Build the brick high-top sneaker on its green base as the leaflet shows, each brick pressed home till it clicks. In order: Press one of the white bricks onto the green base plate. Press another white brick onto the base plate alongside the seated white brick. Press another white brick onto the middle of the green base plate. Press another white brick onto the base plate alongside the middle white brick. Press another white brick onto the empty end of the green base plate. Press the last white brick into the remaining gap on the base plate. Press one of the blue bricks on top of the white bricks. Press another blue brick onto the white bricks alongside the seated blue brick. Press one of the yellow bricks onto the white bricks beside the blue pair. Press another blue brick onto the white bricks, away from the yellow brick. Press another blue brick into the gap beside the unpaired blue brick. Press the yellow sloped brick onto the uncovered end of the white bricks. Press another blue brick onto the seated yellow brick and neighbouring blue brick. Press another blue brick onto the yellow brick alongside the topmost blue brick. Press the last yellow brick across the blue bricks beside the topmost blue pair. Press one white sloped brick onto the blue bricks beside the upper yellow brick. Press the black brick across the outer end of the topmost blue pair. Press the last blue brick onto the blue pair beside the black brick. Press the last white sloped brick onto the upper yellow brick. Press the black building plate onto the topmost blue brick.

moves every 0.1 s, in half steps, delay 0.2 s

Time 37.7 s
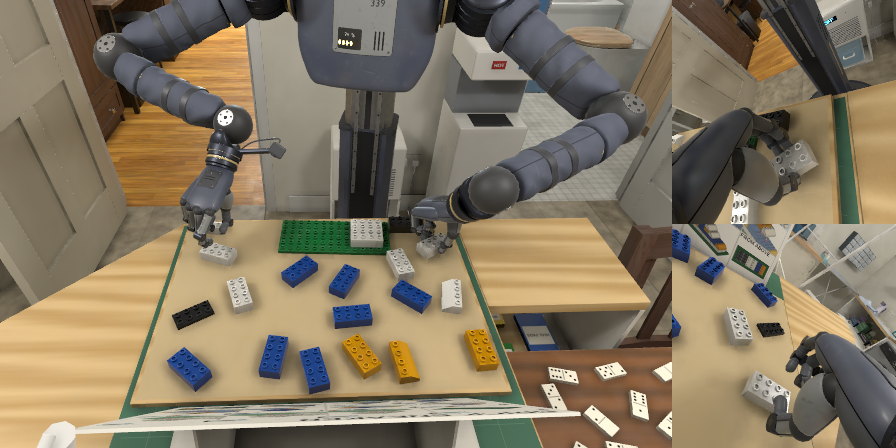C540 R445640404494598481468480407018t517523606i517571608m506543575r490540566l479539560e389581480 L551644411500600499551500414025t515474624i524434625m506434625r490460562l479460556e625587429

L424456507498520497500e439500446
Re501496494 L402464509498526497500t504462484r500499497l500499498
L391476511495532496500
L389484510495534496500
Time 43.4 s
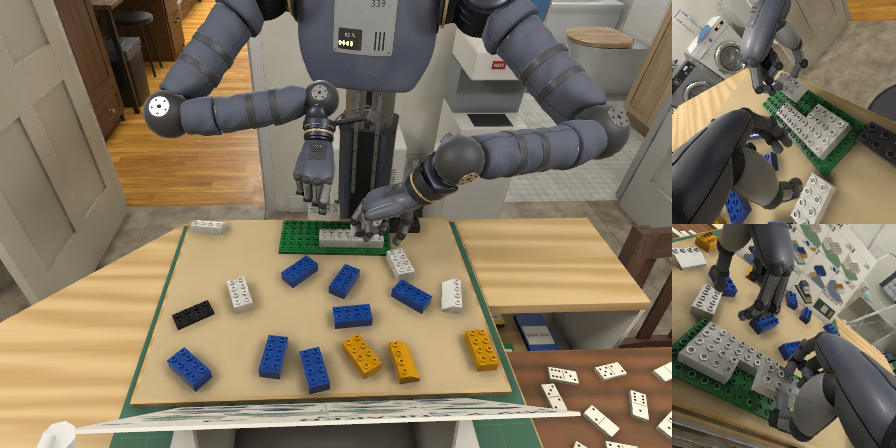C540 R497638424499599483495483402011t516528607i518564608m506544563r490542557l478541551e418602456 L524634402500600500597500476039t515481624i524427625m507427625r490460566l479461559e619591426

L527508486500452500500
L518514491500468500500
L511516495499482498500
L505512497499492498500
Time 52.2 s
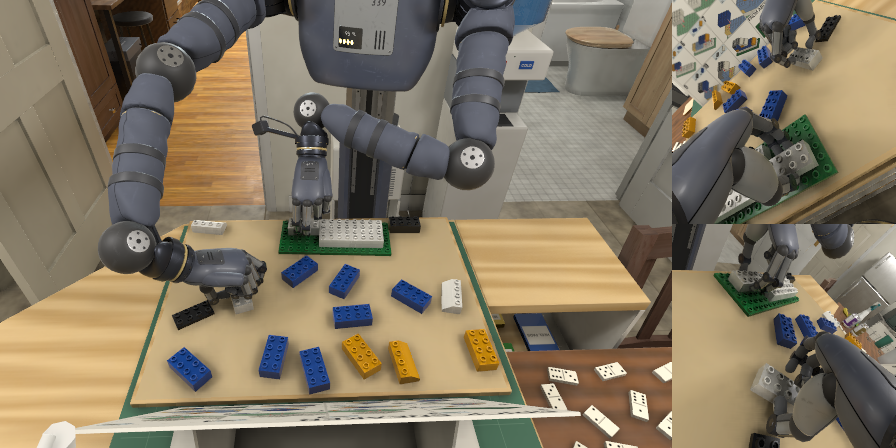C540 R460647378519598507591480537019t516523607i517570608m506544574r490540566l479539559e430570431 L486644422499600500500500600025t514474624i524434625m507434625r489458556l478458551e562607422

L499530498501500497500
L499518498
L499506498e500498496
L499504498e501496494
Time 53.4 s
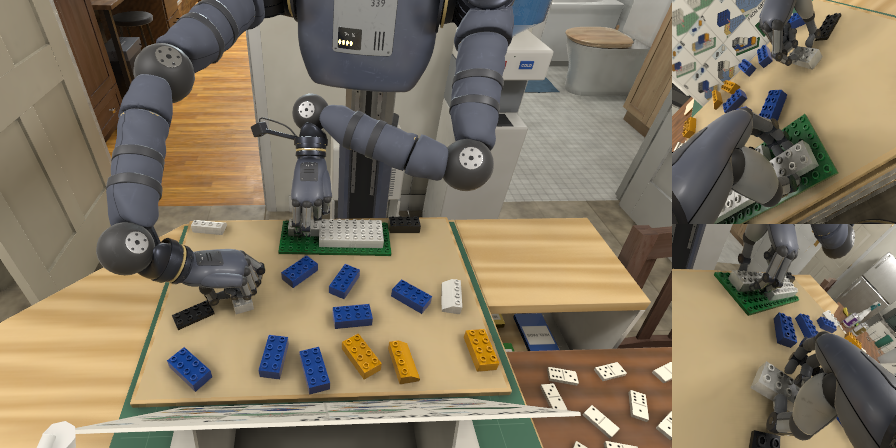C540 R460647378519598507591480537014t517526607i517567608m506544574r490540566l479539559e429570431 L486644422500600500500500600026t514475624i524434625m507434625r489458556l478458551e561607421

Rt500499499i500498499 L500494500t500503500i500496500m500496500
Rt500504497i501494496m500500498r500500498l500500499 L501482497t501505499i500493500m500494500r500500503l500501502
R500500500t501508496i502492495m500500497r500500497l501500497 L507470493500502500500t501503500i500496501m500496500r500501504l501503503
R501486502500498500500m500500497 L524462478500510500500t501501500r500502507l500501504
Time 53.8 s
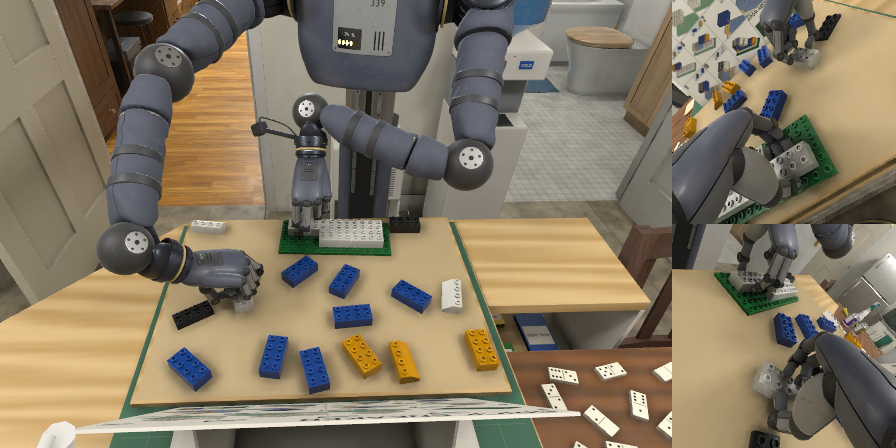C540 R460647378519598507591480537012t517527607i517564609m506544574r490540566l479539559e429570431 L486643422500600500500500600033t514478624i524431625m507431625r489458556l478458551e561607421

R504472507500494500500t501510496i502489495m500500497r500500497l501501497 L547462462500518500500l500501502
R513466518501480502500m500500497r500500497 L567470445500526500500t500499500r500500503l500500502e601460466
R524466532501466502500i502488495m500500497l500500498 L581482433500530500500r500500502l501500502e624452472
R534470543500454500500t502510495m500500497r500500497l500500498 L585490428501530502500r500500502e635450487
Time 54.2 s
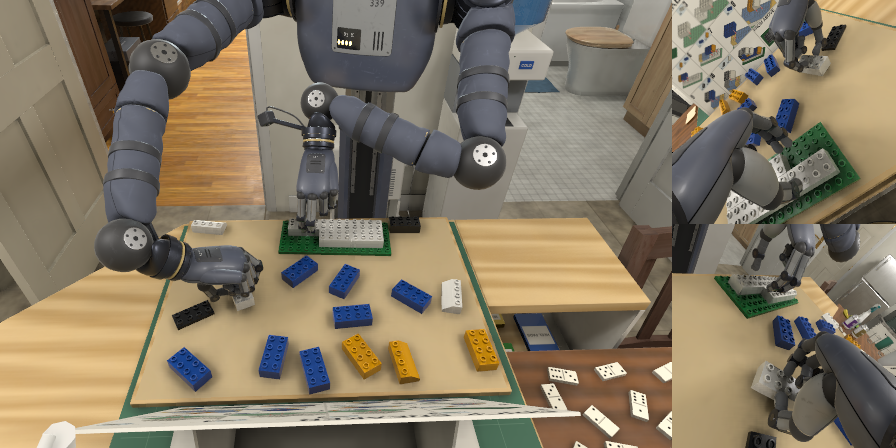C540 R460644378519598507590480539011t517528607i518564608m506544571r490540563l479540556e428568431 L491636417500600500507500600040t515481624i524427626m507427625r490460563l478460555e568603417

R538474550498446501500 L585494428501532502500l501500502e635448501
R541480555498444501500t502511495i501488494m500500497r500501497l500501498 L583496430500532500500r500500501e629446514
R540482557499444503500m500500497l500501498 L585498428500532500500l500500502e620446527
R540488557501442502500m500500497r500501498e521480489 L585502428500532500500r500500501e608446534
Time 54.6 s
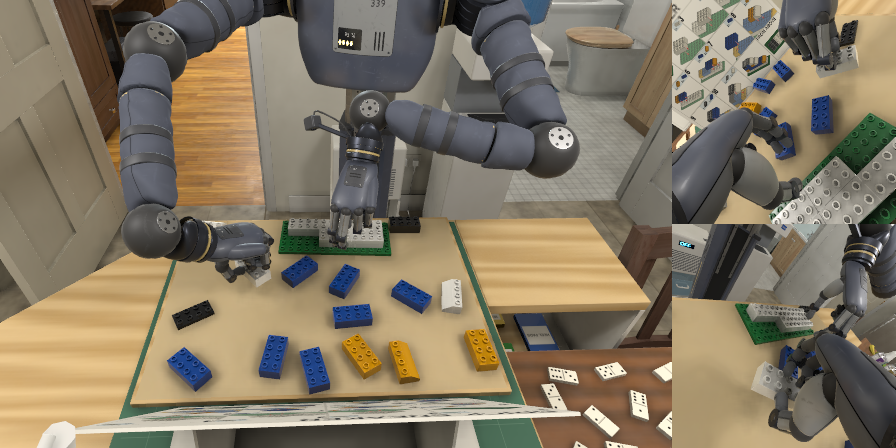C540 R466638387515598512574481565011t516528607i519564609m506544567r490540559l479540554e429560429 L508633402500600500529500596039t515481624i524427626m507427625r490460565l479460557e595592414

R540492557500442500500m500501498r500501498l500501499e515500493 L583506430498530501500l500500501e594450538
R542496556500444500500e514504496 L573508436499528503500
R540502557498446501500e523500491 L561510446501524502500
R540516553498452501500r499502499 L541516463500516500500
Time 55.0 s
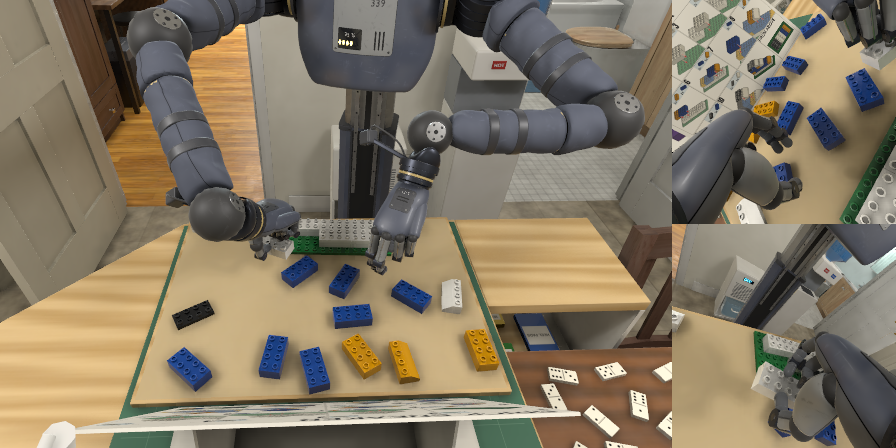C540 R475635399508598516540483590011t516528607i518564609m506544564r490541557l478541552e432556428 L526634387501600500551500586039t515481624i524427626m507427625r490460566l478461559e618581420

R536526546500464500500 L523520481500508500500
R526534534500480500500 L509516492500504500500
R516532518500492500500
R505520509
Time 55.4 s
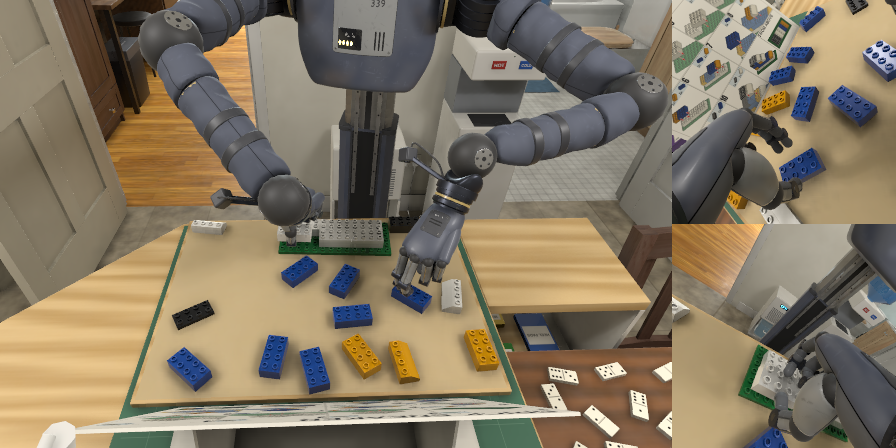C540 R483638410501599516507484598011t516528607i518563609m506545563r490543556l478542551e437557426 L535637379500600500561500579039t515481624i524427626m507427625r490460566l478461559e626577424

R501506502
hold
hold
R506504510496504500500 L501508502
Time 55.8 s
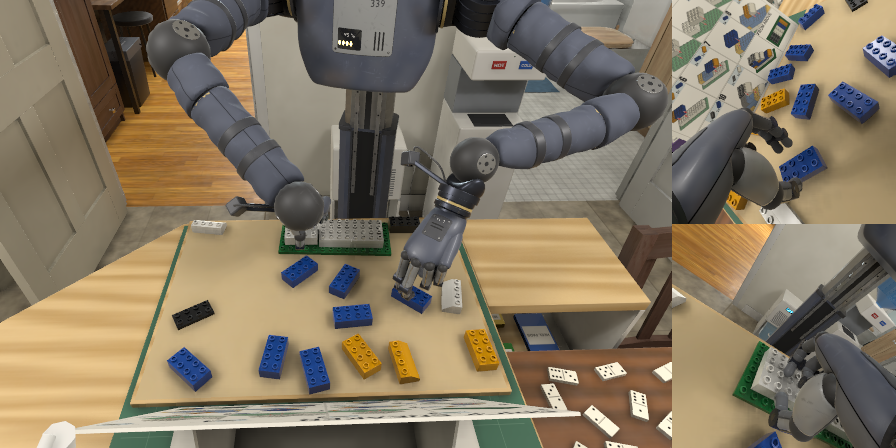C540 R485642412501599516504484599011t516528607i518563609m506545563r490543556l478542551e439559425 L536638378500600500562500578039t515481624i524427626m507427625r490460566l478461559e626577424

R511510517494506501500e486508504 L501518502
R506512513496504500500e485514507 L500528500
R503512505e491520505 L500530500
R499510498 L500524500
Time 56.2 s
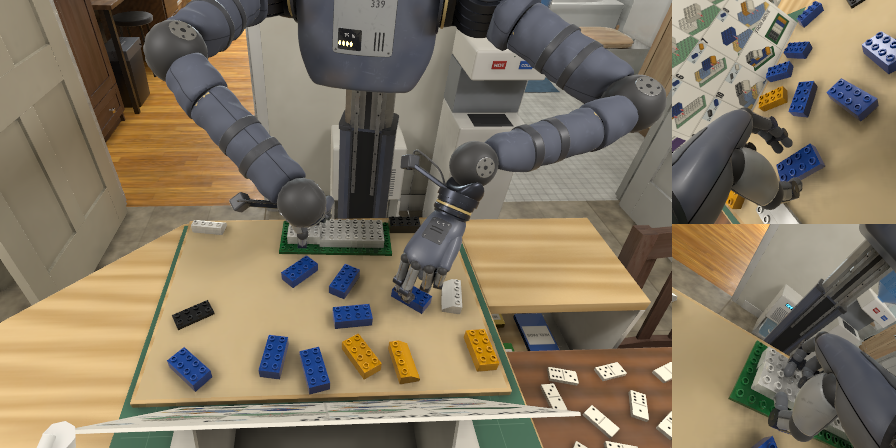C540 R486644414500599513506487599011t517528607i518563609m506545563r490543556l478542551e438560426 L536640378500600500562500579039t515481624i524427626m507427625r490460566l478461559e626578425

R496510498 L501518502
R496512498 L500508500
hold
R496510498
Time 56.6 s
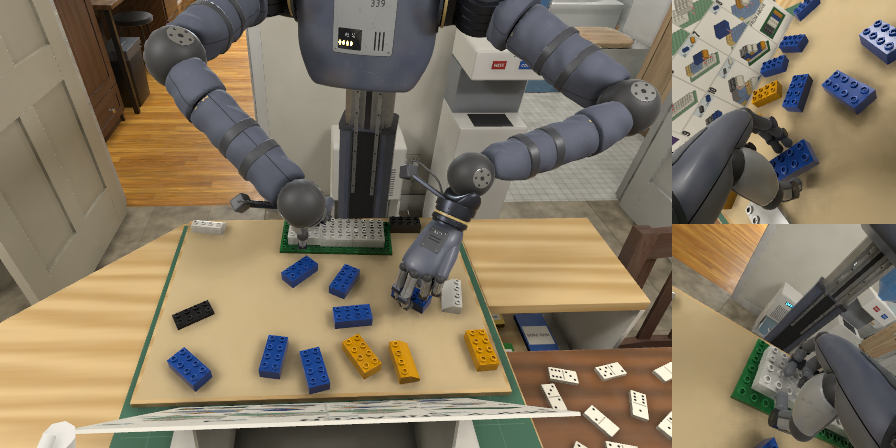C540 R486645414501599513507487599011t517528607i518564608m506545563r490543556l478542551e437562426 L536645379500600500562500578039t515481624i524427626m507427625r490460566l478461559e625580425

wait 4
L498500497
hold
hold
hold
R496506498t501506498i501494498 Lt500495501i500506500m499504501
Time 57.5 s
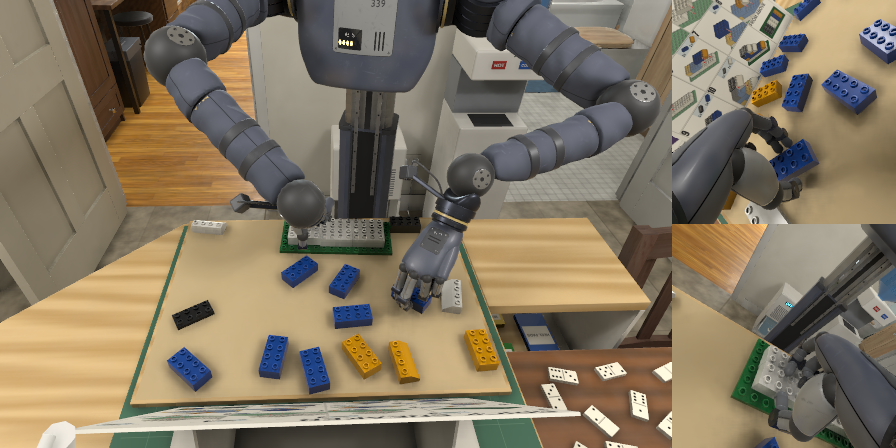C540 R486645414501599513507487599011t517528607i518564608m506545563r490543556l478542551e437562426 L536645378500600500562500579039t515481624i524427626m507427625r490460566l478461559e625580425

R496502498t500501500i500499500
R498498497t500498500i500501500 Lt500495500i500506500m500505500
R497494495t500496501i500503500 Lt500494500i500506500m500506500
R499490494t499495500i499504500 L500500500t500499500i500501500m500506500
R499488491i499505499m500499503r500499502l500499501 Lt500497499i500502499m500501499
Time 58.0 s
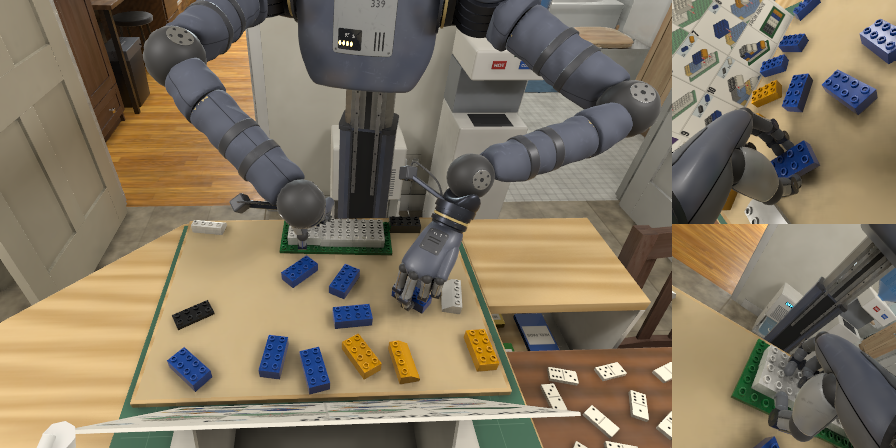C540 R486644414501599513507487599012t517527607i517565608m506545563r490543556l478542551e437562426 L536645378500600500562500579030t515477625i524432626m506431626r490460566l478461559e625580425

R509492480503494501500t500498499m500500506r501497503l501498505 Lt502483495i499509497m500506497r500500498l501500499
R518502472504488500500t501500499m500499507r500499505l500499503 Lt503468489i498515495m499512494r500500497l501500497
R516522481m500500506r500499503l501498503 Lt505460483i497520493m499518492
R506538494502496499500m500500505r500500502l501498503 Lr500500497l501500497
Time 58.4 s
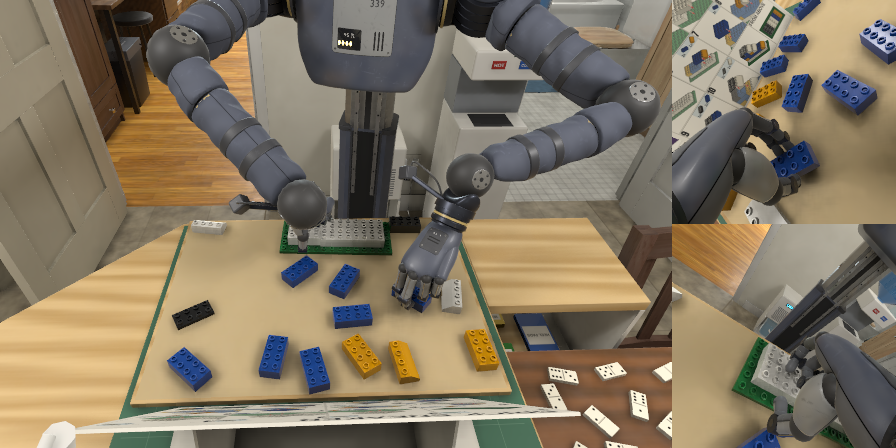C540 R487642411500599514504486599019t516523607i517570607m506544567r490541558l478540554e439561426 L536645378500600500562500579027t515475624i524434625m506433625r490460565l479461559e625580425

R498540501r500500502 Li497521493m499518492r500500497
R497548502m500500502r500500502l500500502 Ll500500498
R497550502t500499501i500498503r500500502 Lr500500497l500500498
R497546502i500497504r500500502l500500501 L499506494500500500500
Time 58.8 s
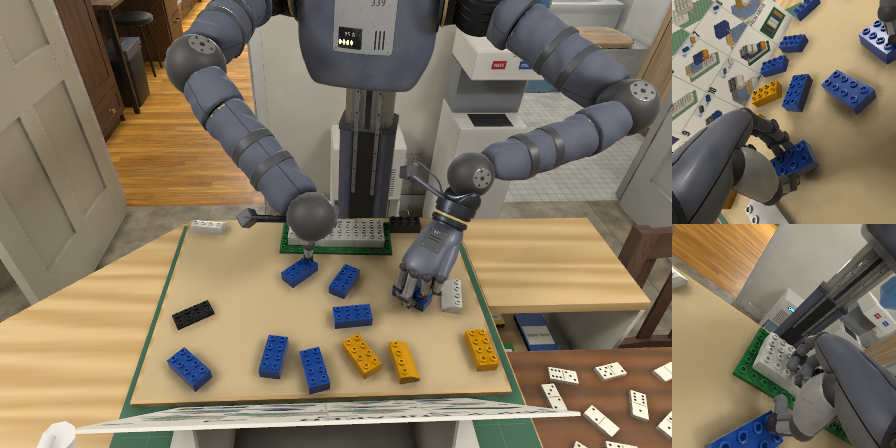C540 R489645409501599515501485599019t517524605i517572605m506544573r490541562l479538557e445565425 L536644379500600500562500578025t515474624i524433626m506433625r490460562l479461555e625580425

R497518502t500499502r500500502l500500502 L499504491i497522492r500499497l500499498
R497490502i500497505r500500502
R497484499t500499502i500498504r500500502 L499500494
Rt500500501i500498502 Lt504463484r500499498l500499498
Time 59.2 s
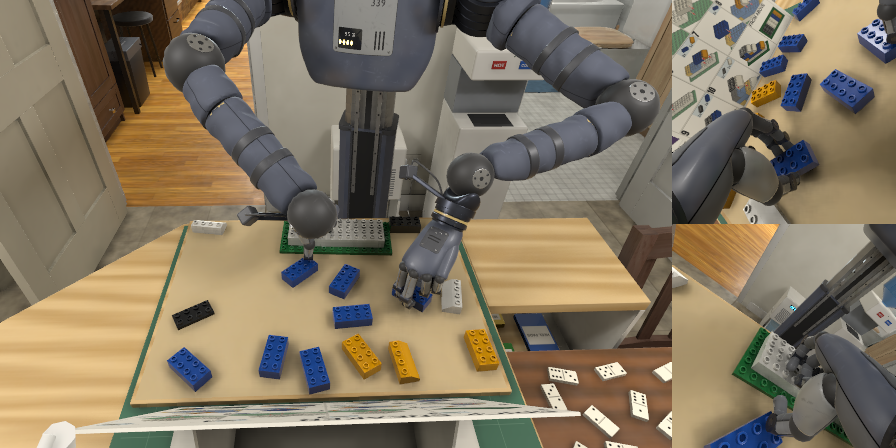C540 R489645409500599514501486599019t517523606i517571607m506544574r490541564l478538559e444565425 L536645379500600500562500578025t515474624i523434626m505433625r490459559l478460553e625580425

Rt500500499i500499500
Rt500501499i500501498
Lr500499499
hold
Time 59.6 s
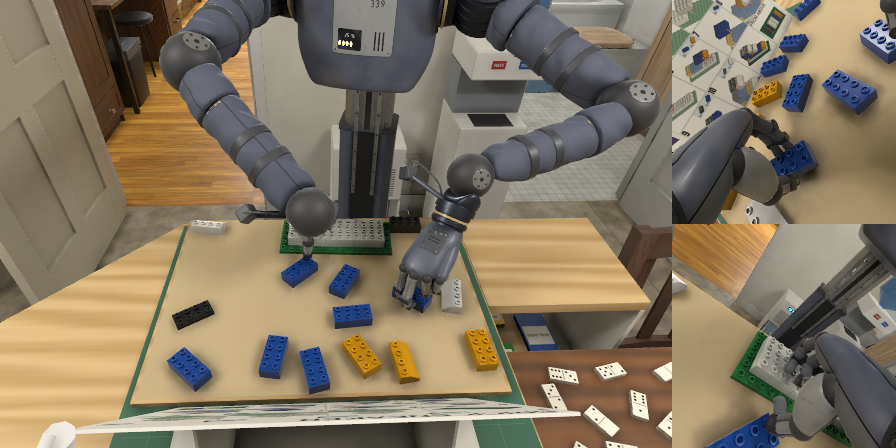C540 R489643409501599515501485599018t517523607i517569610m506544574r490541566l478539560e443564425 L536645378500600500562500578025t515474624i523434626m505433625r490458556l478459551e625580425

hold
hold
L501502502
hold
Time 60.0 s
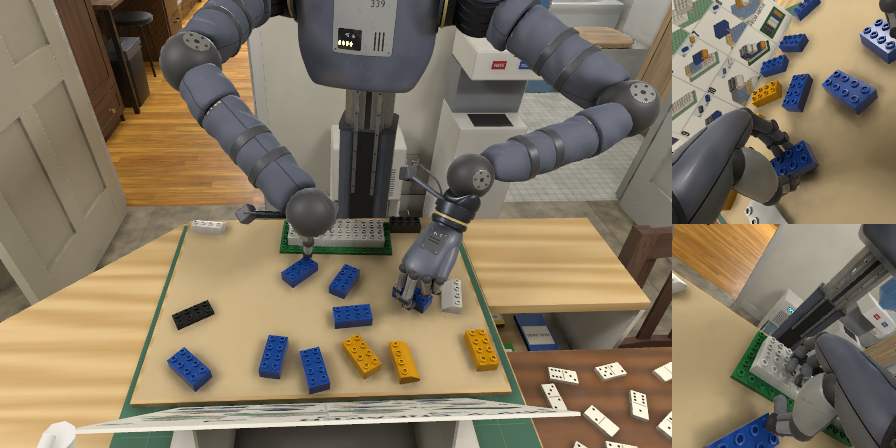C540 R489643409501599516501484599018t517524606i517570608m506544574r490541566l478539560e443564425 L536645378500600500562500578025t514474624i523434626m505433625r490458556l478459551e625580425

hold
hold
R498516501
R498532501
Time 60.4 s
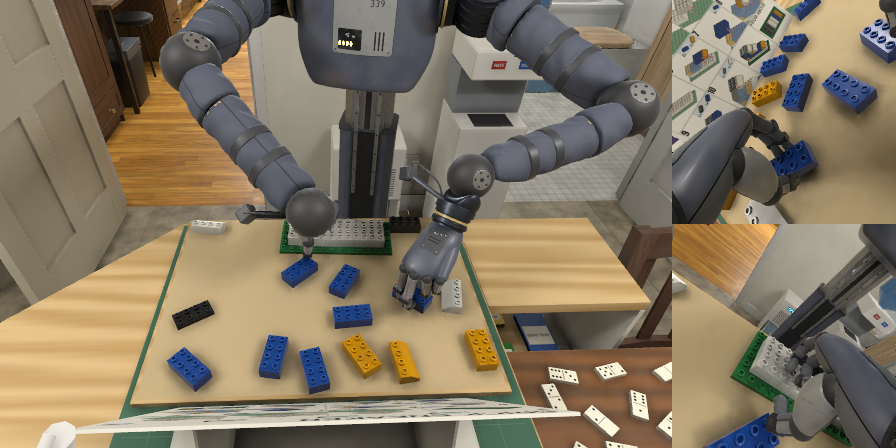C540 R489643409501599516501484599018t517524606i517570608m506544574r490541566l478539560e443564425 L536645378500600500562500579025t514474624i523434626m505433625r490458556l478459551e625580425

R501542502
R500550500
R500554500t500499501
R498554501t500498502 L497504492
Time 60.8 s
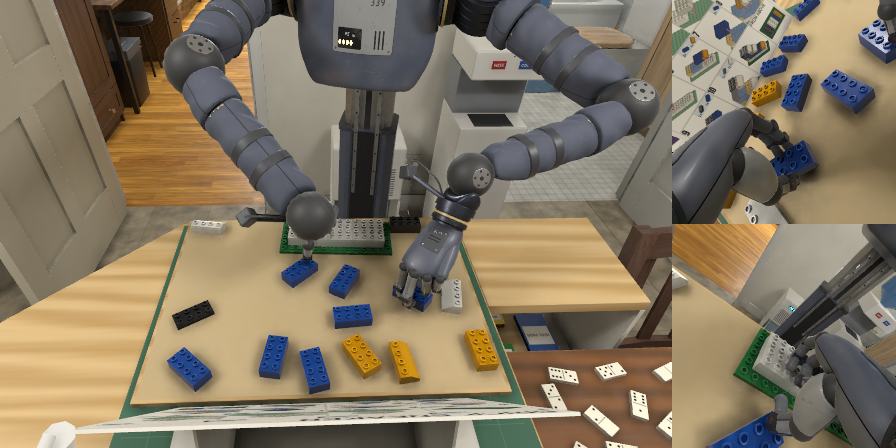C540 R489645409500599514501486599018t517524605i517572606m506544574r490541566l478539560e444565425 L536645379500600499562500579025t514474624i523434626m505433625r490458556l478459551e625580425

R498554501
R499504491502500499500t499495503i498499504 L499506491
hold
Ri499500503 L500502493
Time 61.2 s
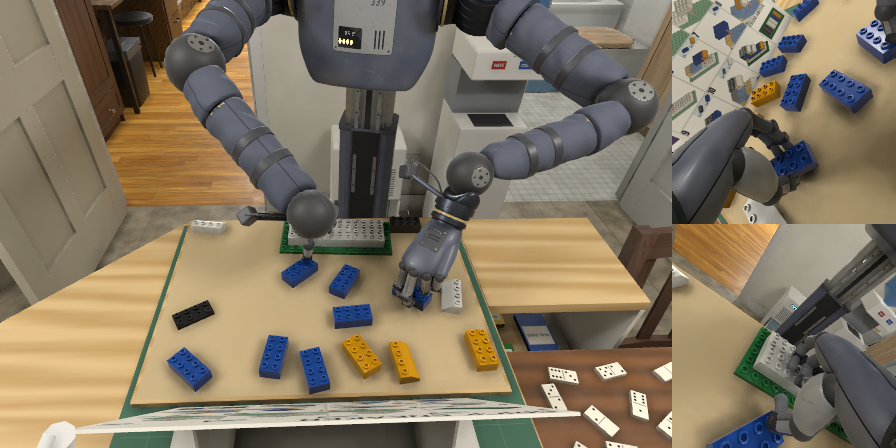C540 R489645409500599513501487599018t517524605i517572605m506544574r490541566l478539560e444565425 L536645379500600499562501578025t514474624i523434626m505433625r490458556l478459551e625580425

Rt500500499
hold
R500508500t500501499i500498500
R500502504501502502500t501504499i501496499m500500499r500500499l501501499
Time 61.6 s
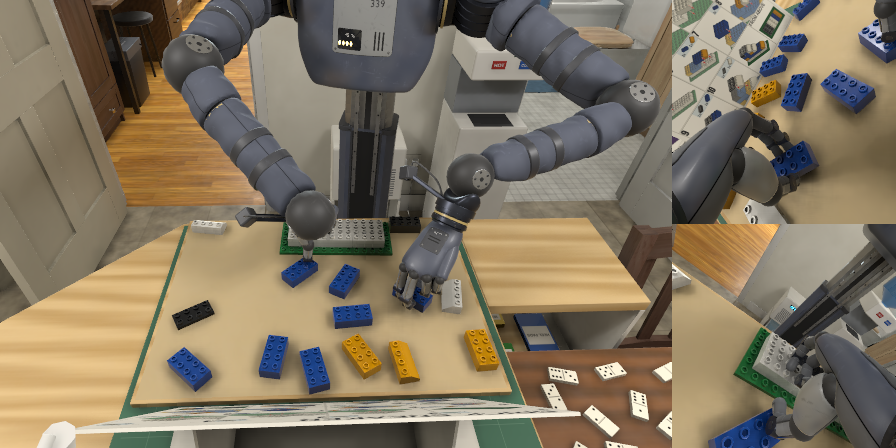C540 R489645408501599514500486599022t516521607i516573608m506544574r490541566l478539560e444565425 L536645379500600500562500578025t514474624i523435625m505434625r490458556l478459551e625580425

R499496506501508502500t500507498i501493497m500500497r500500497l501500497
R495494503500522500500t500508498i501493497l501500497
R493494500500534500500t500499501i500502501m500500502r500500501l500500501
R491498501500538500500m500500502l500500502
